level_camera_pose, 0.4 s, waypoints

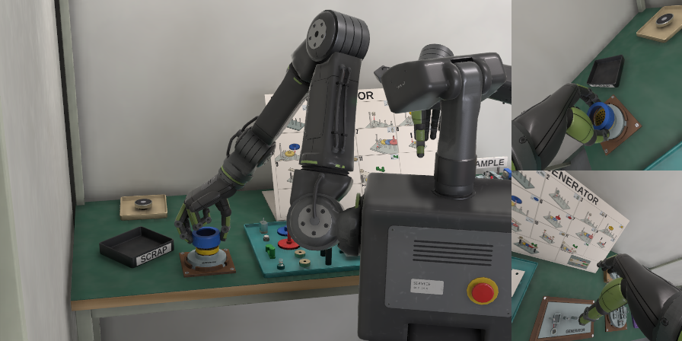R 349 575 1730, 0 100 0, 17 0 98, 96, tips 15 -12 123, 21 106 124, 4 106 125, -13 107 122, -28 104 102. L -107 725 1595, 1 100 0, 100 -1 -1, 51, tips 15 -13 124, 24 -79 126, 6 -79 125, -10 -43 56, -22 -42 51. Base. Camera 1571, 0 34 94, 100 1 0
R587644683500600500517500598096t500500500i500500500m500500500r500500500l500500500 L473681649501600500600499499051t500500500i500500500m500500500r500500500l500500500 B500500500

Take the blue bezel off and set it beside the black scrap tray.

R587644682500600500517500598096 L466679663500600500585500448037t502482498i499510499m501509499r500501500l501500500
